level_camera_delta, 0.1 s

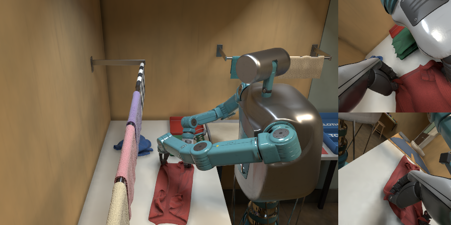R 105 960 1308, 0 100 0, -18 0 -98, 0, tips 16 43 122, 21 57 124, 4 56 124. L -21 956 1323, 0 100 0, 22 0 -97, 0, tips 10 -45 121, 22 -52 125, 3 -57 125. Base. Camera 986, 0 45 89, 100 0 0

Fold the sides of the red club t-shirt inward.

R499485494501501500500t501507497i500494498m500498499 L500486493502502500500t509474486i497519490m502512494
